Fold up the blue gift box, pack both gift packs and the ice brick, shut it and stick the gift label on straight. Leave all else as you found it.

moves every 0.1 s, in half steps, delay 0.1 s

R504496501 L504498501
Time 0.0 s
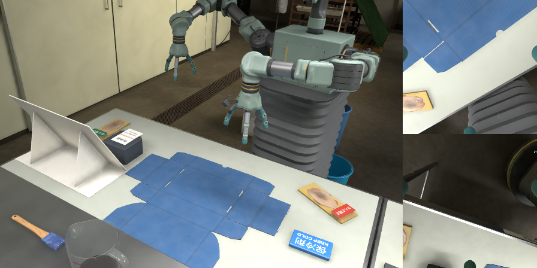C529 R475645662500600500579500439142t500418647i571541647m429541647e525564707 L543647525500600500421500561142t500582647i571459647m429459647e606582493

R502500500 L504502501
R502512500e494518497 L502512500e498516502
R502528500e494534497 L502528500e498532502
R504546501e496550499 L502546500e496550501
R504558501e494558499 L504558501e496558501
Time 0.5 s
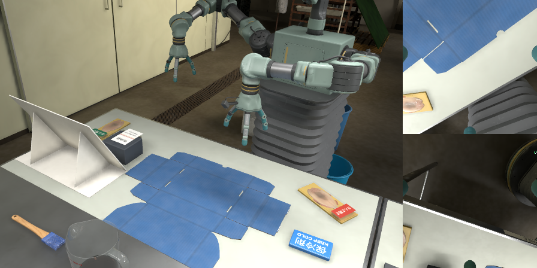C529 R475648662500600500579500439142t500418647i571541647m429541647e524566707 L543649525500600500421500561142t500582647i571459647m429459647e605584493

R504560501e494558499 L504560501e496560501
R504556501e494556497 L504556501e498558502
R504552501e496556497 L502552500e498556502
R502552500e496558497 L502552500e498556502
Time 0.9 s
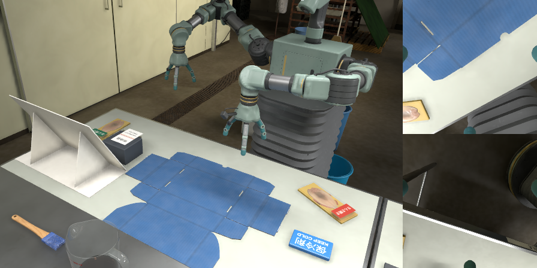C529 R475658662500600500579500439142t500418647i571541647m429541647e524576707 L543659525500600500421500561142t500582647i571459647m429459647e605594493

R502552500e496560499 L502552500e498558502
R502550500e496558499 L504552501e498556502
R502548500e496556499 L504550501e498554502
R504548501e496554497 L504550501e498552502
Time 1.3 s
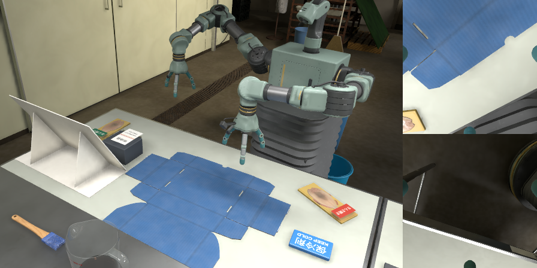C529 R475667662500600500579500439142t500418647i571541647m429541647e524585707 L543669525500600500421500561142t500582647i571459647m429459647e605603493

R504542501e498552498 L502542500e498550502
R504530501e498542498 L502530500e497540504
L502514500
hold
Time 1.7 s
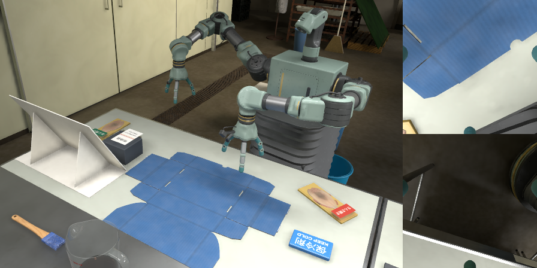C529 R475675662500600500579500439142t500418647i571541647m429541647e524594707 L543677525500600500421500561142t500582647i571459647m429459647e605612493

R502498500
hold
hold
hold
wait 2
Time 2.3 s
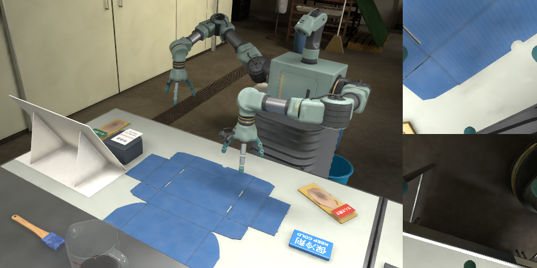C529 R475676662500600500579500439142t500418647i571541647m429541647e525595707 L543677525500600500421500561142t500582647i571459647m429459647e605612493

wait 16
R506488450483500495500t500502500i499499500m501499500 L516498499500474502500t500498500i498501500m502501500
R510478398467502491500t500510500i492495500m508495500 L531498495502448502500t500490500i491505500m509505500
R514464360455500487500t500512500i490494500m510494500 L542500492502428502500t500488500i490506500m510506500
R517458351454498485500t500510500i491495500m509495500 L544500493504422503500t500490500i490506500m510506500
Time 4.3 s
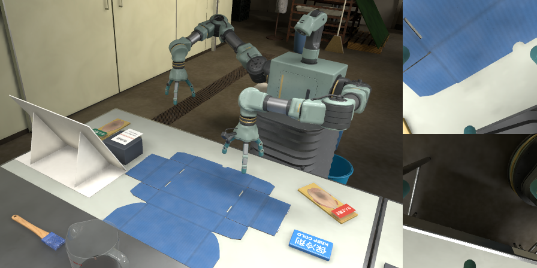C529 R476675655502600492579493439140t500422647i568539647m432539647e523597707 L545677525499600500414500552140t500578647i567461647m433461647e607613492

R519452353458494483500t500507499i491495499m509495499 L541500494504420503500t500493500i491505500m509505500
R518450357462490482500t500506500i491495500m509495500 L539498494504420503500t500494500i490506500m510506500
R518448357469488481500t500505500i491495500m509495500e417570449 L537498496504420501500t500495500i490506500m510506500
R519448351475486482500t500506500i490494500m510494500e404584430 L535500495504420501500t500494500i490506500m510505500
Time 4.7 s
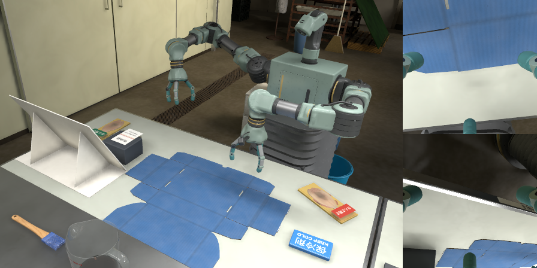C529 R478668629512594469579472445112t500434647i555532647m445532647e514606704 L551678523498600501400497508112t500566647i555469647m445469647e614616487

R520454347482484483500t500507500i490494500m510494500e390606404 L533500495504420501500t500493500i490506500m510506500
R520462345490484486500t500508500i490494500m510494500e383626370 L530498492504420501500t500492500i490506500m510506500
R518478345500486490500t500508500i490494497m510494497 L530498492506420501500t500492500i490506496m510506496
R518494345507488493500t500508500i490494493m510494493 L526498490506420501500t500491500i490506492m510506492
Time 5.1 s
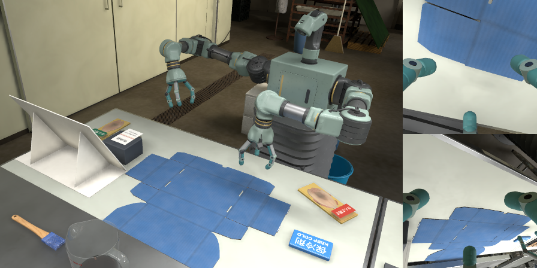C529 R481660604525588460580458456089t500443647i543525647m457525647e496622690 L557678523496600502407497462088t500557647i542476647m458476647e619620484

R516516349516492499500t500508500i490494489m510494489 L526498490506420501500t500491500i489506487m511506487
R513536352524494504500t500509499i493496491m507496491 L524498490506420501500t500491498i496502494m504502494
R509560364530496513500t500512493i496498494m504498494 L522496489506420501500t500488492i497502494m503502494
R501578375535498520500t500512490i497499496m503499496 L520496487506420499500t500488489i498501497m502501497
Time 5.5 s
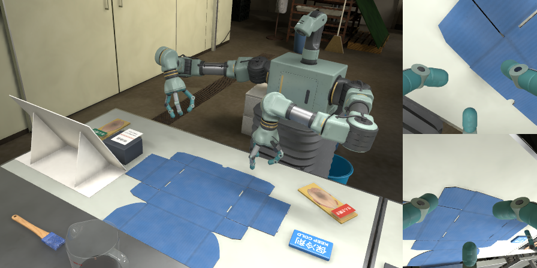C529 R483662578529590468581459458061t500453646i530517637m470517637e482639659 L560678521494600503434499424060t500546647i529483636m470483636e624625482

R494596394536500526500t500511488 L519496485506420499500t500489490i499500500m501500500
R487598415534502530500t500509497i494497497m506497497 L519498483508420499500t500492498i493504496m507504496
R490572448523500524500t500498502i500500499m500500499 L519498481508420499500t500503503i499501499m501501499
R496536475t500499499i501500500m499500500 L520498479508420499500t500501499
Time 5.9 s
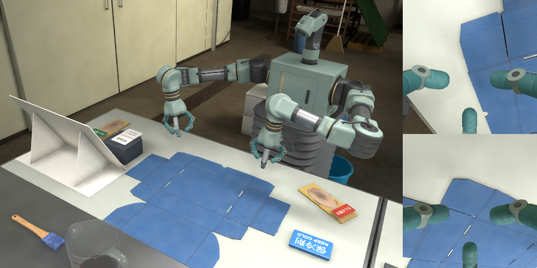C529 R482677560518598488585479452046t500468635i527516632m473516632e479641633 L563678518493600504476502403047t500531636i527484634m473484634e628629481

R499510494t500502497i498498499m502498499 L518500476508420499500t500498496i499501499m501501499e523536495
Rt500507497i491494496m509494496 L518504476508420499500t500498496i501499500m499499500
Rt500500499i501501501m499501501 L516512474508420499500
Rt500498498 L512518474509420497500t500500499m498499501
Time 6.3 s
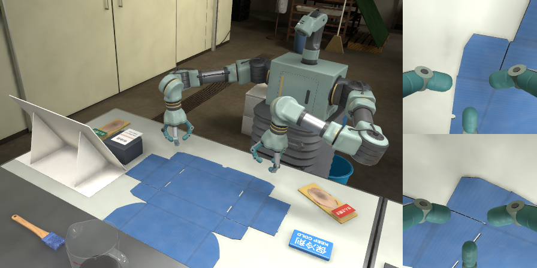C529 R481682557512599493586486451039t500470634i523513631m477513631e479642628 L566678514491599505522507403044t500531634i525486632m475485632e632634480

L506526477510422498500t500500499
L499532482510422498500
L494534485510422498500
L494534487510424498500
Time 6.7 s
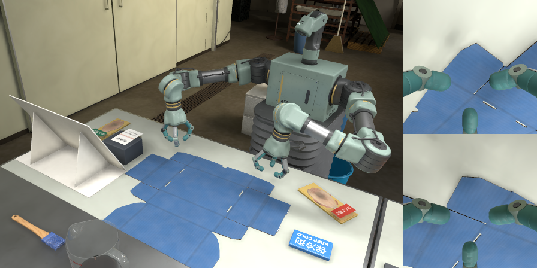C529 R481682556512599493586486451046t500468632i527516633m473516633e479642628 L567682510489599507563512424047t500531633i527484632m473484633e636641480

L495524491506446499500
hold
hold
L502498500
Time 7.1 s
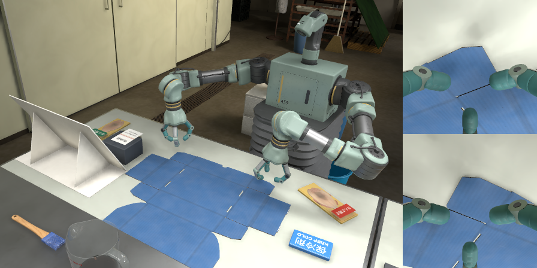C529 R481682556512599493586486451047t500468632i527516633m473516633e479642629 L565687508488599507586514450047t500531633i527484632m473484633e636647481

hold
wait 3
R506494501 L504496501
hold
hold
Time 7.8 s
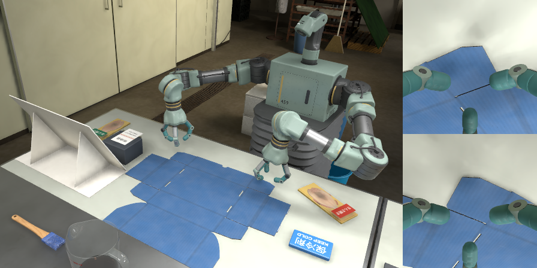C529 R481682556512599493586486451047t500468632i527516633m473516633e479642629 L565687508488599507586514451047t500531633i527484632m473484633e636647481

L504496501
hold
hold
R504522499 L507528497
R505548497 L507554495
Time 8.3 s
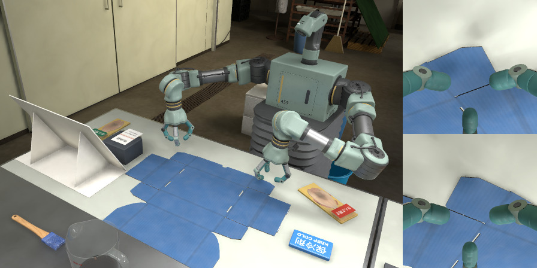C529 R481682556512599493586486451047t500468632i527516633m473516633e479642629 L566687508488599507586514451047t500531633i527484632m473484633e636647481

R507570497 L509554495
R505570495500502500500 L505532497
R504548499
hold
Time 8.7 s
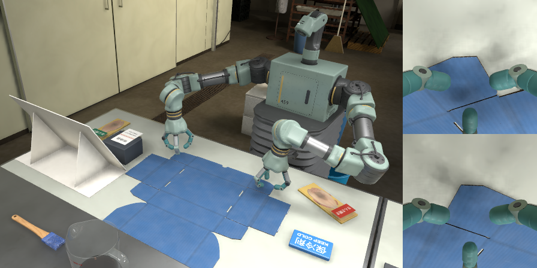C529 R482693556512599493586486451047t500468632i527516633m473516633e480647629 L566695507488599507586514451047t500531633i527484632m473484633e638652481

R504504501
hold
hold
R502500500
R502504500 L502502500
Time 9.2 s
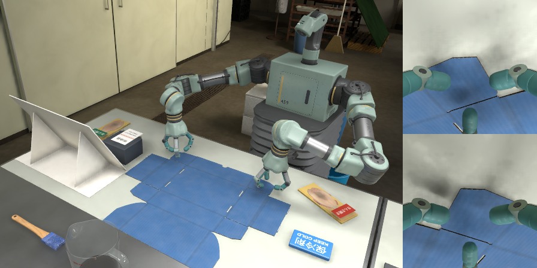C529 R482695556512599493586486450047t500468632i527516633m473516633e480649629 L566695507488599507586514451047t500531633i527484632m473484633e638652481

R502506500 L502506500
R504508501 L502510500
R504508501 L504510501
R504508501 L504510501
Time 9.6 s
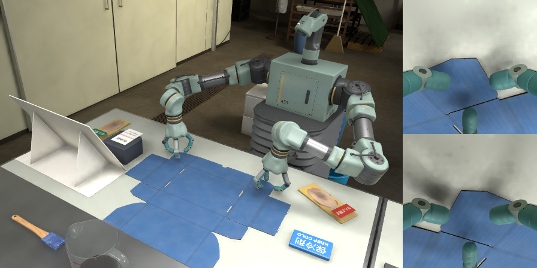C529 R482696556512599493586486450047t500468632i527516633m473516633e481650629 L566696507488599507586514450047t500531633i527484632m473484633e639653482

R502508500 L504508503
R502506500 L502506502
R502504502 L502504500
R502504502 L502504500
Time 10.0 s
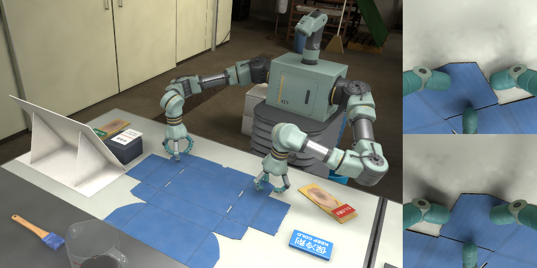C529 R482698556512599493586486450047t500468632i527516633m473516633e481651629 L567698507488599507586514451047t500531633i527484632m473484633e639654482

R502504500 L502504500
R502504500 L502504500
R502504500 L502506500
R502496500 L502498500
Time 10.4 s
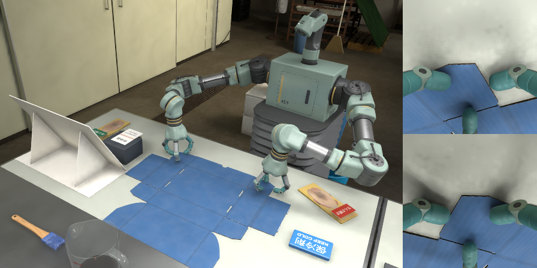C529 R482699556512599493586486450047t500468632i527516633m473516633e481652629 L567699507488599507586514451046t500531632i527484632m473484633e639655482

Rt500500501
hold
Rt500500501 Lt500501501
hold
Lt500501501
R504498501
R504500503 L500500502
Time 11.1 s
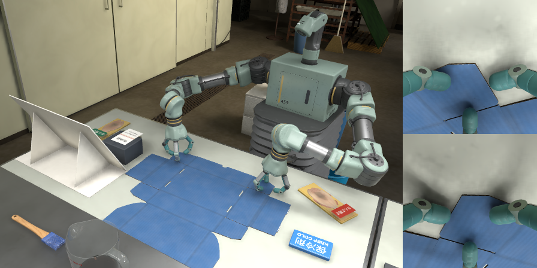C529 R482699556512599493586486450047t500468633i527516633m473516633e481651629 L567699507488599507586514451046t500531632i527484632m473484633e639655482

R504500503500498500500 L498500502t500502501
R506500499 L493502503
R510500498 L491502505t500501501
R513500494 L489502506
R513500494 L491502507502500502500
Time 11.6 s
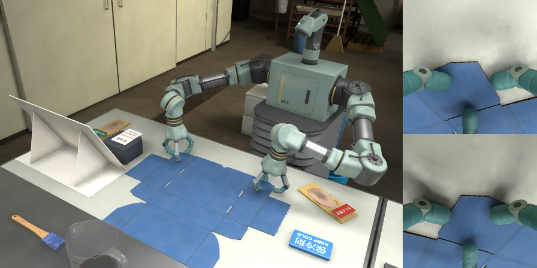C529 R482699556512599493586486451046t500469633i527516633m473516633e481652629 L566699508488599507586514451047t500532632i527484632m473484633e638655482

hold
R509498497499500496500 L495498505503500505500t500498501
R506486499492500485500 L497486504510500514500
R504472499486500472500t500504500 L500474502518500525500t500496500
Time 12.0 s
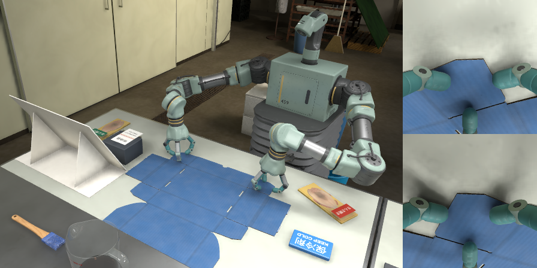C529 R483699555512599493586486451048t500466633i527516633m473516633e481652628 L565698508488599507586514451049t500535633i527484632m473484633e637655482

R502462500484500463500t500505499 L502466500523500534500t500494499
R502456500482498461500t500506498 L504460501524500538500t500493498
R502456500482498459500t500507498 L506460499526502539500t500492498
R502460500482498457500 L504460499529502537500t500491498
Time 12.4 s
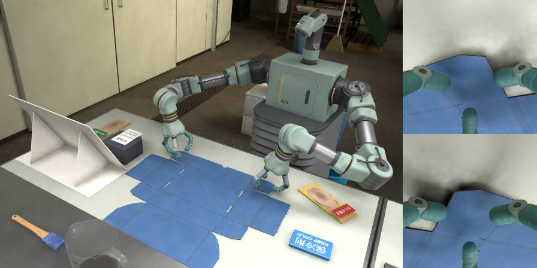C529 R483694555529595486582468452049t500464635i527516633m473516633e481652631 L564694508473595518582532454050t500536635i527484632m473484633e646660483

R502462498484498457500t500508499 L502462500531502535500t500491498
R505464497486498457500t500508499 L498464502531502533500
R511464494488498462500 L493464503528502531500t500492499
R518464491489498468500 L487466506522502526500
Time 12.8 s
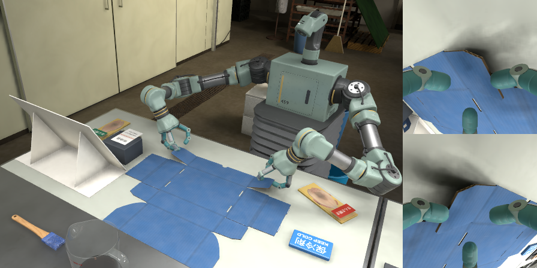C529 R483687555550584478572446457047t500467634i527516633m473516633e481652632 L565687508455583533574555460047t500532634i527484632m473484633e655667485

R525466486493498479500 L480466513t500496500
R535466481 L469466519507500509500t500499501
R551464472497500495500t500500502 L453464529t500501502
R569466462t500497503 L437466539t500503503
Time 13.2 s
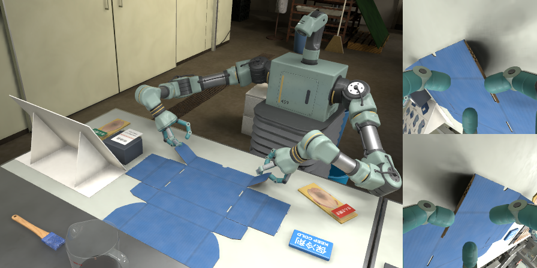C529 R486681553561575475564435459043t500474631i527516633m473516633e481651630 L562681510447575540567566465043t500526631i527484632m473484633e655669486

R582474456496500499500 L424474547499500504500t500505503
R586490453t500493504 L417490550t500507504
R586508453498500500500t500492505 L415508551t500509505
R582514454496500499500t500496501e520546461 L420516548499498504500t500506502
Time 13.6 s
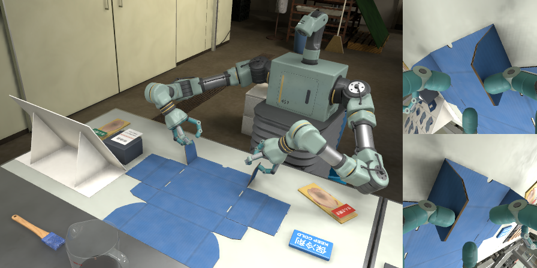C529 R498677547561575474564434460044t500472633i527516633m473516633e482654626 L551676516446574540566566465044t500528633i527484632m473484633e643668487

R577528461493502495500t500497501 L430528546501498508500
R570544466490502488500 L441544541504498515500
R555562472490502486500t500499500 L452562533505498517500
R540562478492500487500 L464562523506498515500
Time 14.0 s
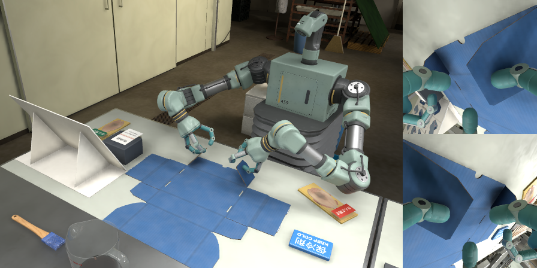C529 R510681540562573471562431462047t500467635i527516633m473516633e486663622 L538681523443572540564569466048t500534634i527484632m473484633e632672491

R515524492497500495500 L489524508503500507500
R495476503502500502500 L509478493498500498500t500499500
R476444508505500509500t500500501 L521444481495500491500
R465434505506500511500 L525434471494500489500t500499500
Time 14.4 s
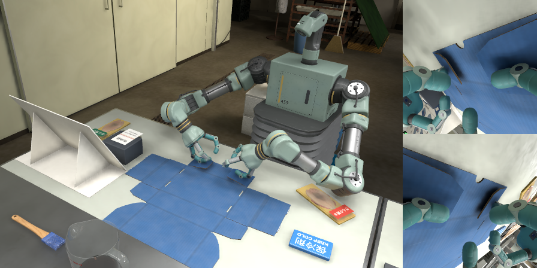C529 R514687537566569469559428464047t500467634i527516633m473516633e488668621 L534687526440568541561573468048t500533634i527484632m473484633e632678495

R458436497507500509500t500501500 L524436461496500489500
R455438489505500507500t500501498 L520440452497502491500t500499499
R453442478503500505500 L509442445t500499498
R455448475503498507500 L504450446497502493500
